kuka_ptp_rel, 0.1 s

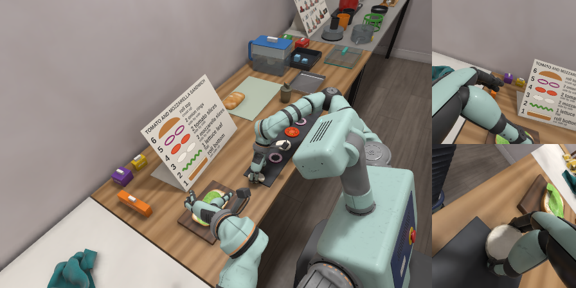R joints 102 73 -74 118 126 -70 -7, 491 -122 16, 0 -16 -99, 0 99 -16, 34, tips 13 18 104, 20 65 105, 5 65 105. L joints 26 101 50 137 115 -82 145, 449 207 309, 40 -77 -49, -87 -49 6, 81, tips 13 10 103, 18 -89 104, 3 -89 105. Torso joints 76. Base. Camera 149 509 887, 47 -55 -69, -81 -58 -9

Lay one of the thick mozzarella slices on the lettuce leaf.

R: PTP_REL {A1 0.17, A2 -0.11, A3 -0.13, A4 -0.01, A5 -0.04, A6 -0.21, A7 0.27}
R: GRIP(31.8)
R: SET_thumb({thumb_x 0.0, thumb_y 1.3, thumb_z -0.1})
R: SET_middle({middle_x 0.0, middle_y -1.0, middle_z 0.1})
